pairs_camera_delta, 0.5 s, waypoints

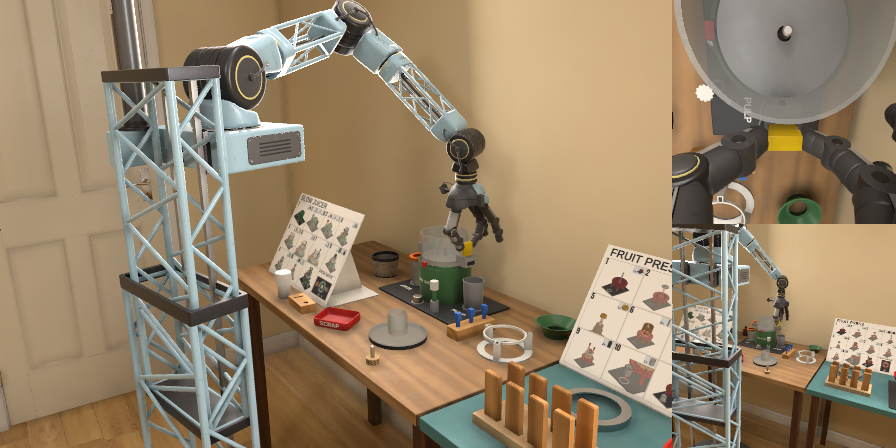R 369 49 1730, 8 93 35, 86 -24 45, 23, tips 0 -24 176, 30 95 176, 0 23 178, -30 95 176. Camera 707, -5 -97 -25

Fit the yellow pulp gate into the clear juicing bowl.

position x=+1 y=+11 z=+3 grip=-15 thumb thumb_x=+0 thumb_y=+19 thumb_z=-7 index index_x=+0 index_y=+0 index_z=+0 middle middle_x=+0 middle_y=-30 middle_z=-13 ring ring_x=+0 ring_y=+0 ring_z=+0
